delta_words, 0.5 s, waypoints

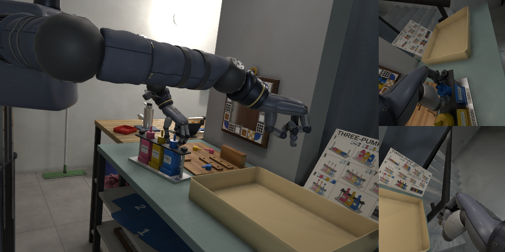R 256 159 666, 43 90 6, 90 -43 10, 0, tips 21 44 80, 18 47 124, 6 44 75, -10 40 66, -22 39 60. L -18 321 1112, 0 100 0, -94 0 35, 29, tips 15 -25 124, 24 -68 125, 6 -69 125, -10 -41 57, -22 -41 51. Base. Camera 456, 3 22 97, 99 -12 0

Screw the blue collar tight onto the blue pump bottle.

R right 0t500500500i500501501m500500500r500500500l500499500 L right 2 away 1 ccw 62 open 10t500505500i499494500m500495500r500501506l500501504 B500500500
